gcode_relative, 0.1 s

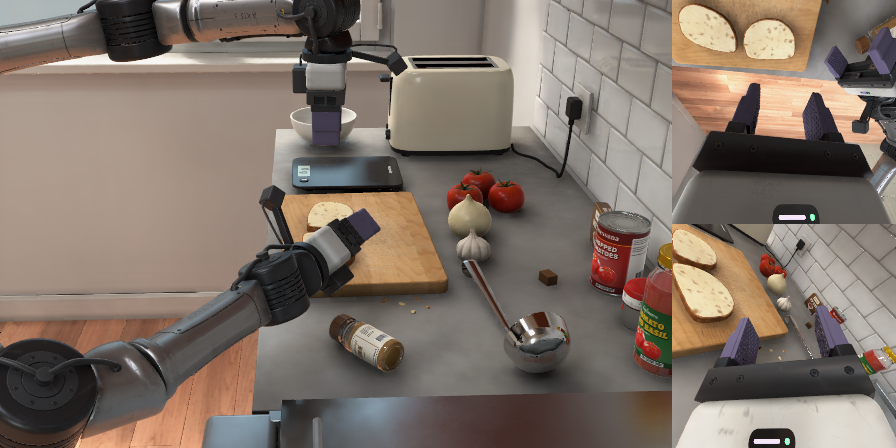R 699 -2 1031, 65 76 0, 51 -44 74, 70. L 684 116 1151, 0 0 -100, -17 -98 0, 54. Base. Camera 540 -1011 1516, 13 90 -41, 99 -14 0

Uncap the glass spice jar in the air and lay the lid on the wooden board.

T1 G91 G1 X0.4 Y-7.6 Z-1.7 A-6.9 B1.0 C3.7 S70.2
